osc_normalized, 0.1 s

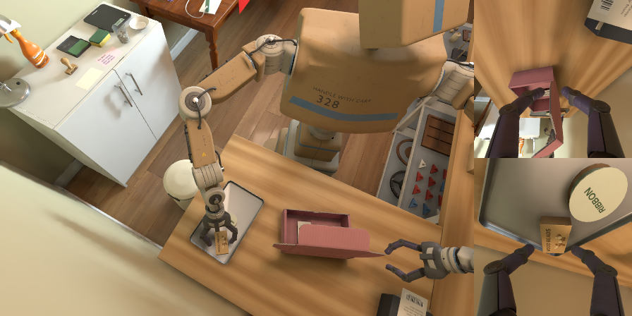R 576 -330 803, 47 17 -87, -32 95 0, 61, tips 0 -39 146, 0 38 147. L 532 191 919, 4 -47 -88, 100 -1 5, 27, tips 0 22 146, 0 -22 146. Base. Camera 671 -244 1723, -42 -10 -90, -21 98 -1

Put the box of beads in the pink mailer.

[-0.001, 0.000, -0.040, 0.000, 0.000, 0.000, 0.03, 0.000, 0.000, 0.000, 0.000, 0.000, 0.000, 0.000, 0.000, 0.000, 0.000, 0.000, 0.000, 0.56, 0.000, 0.000, 0.000, 0.000, 0.000, 0.000, 0.000, 0.000, 0.000]
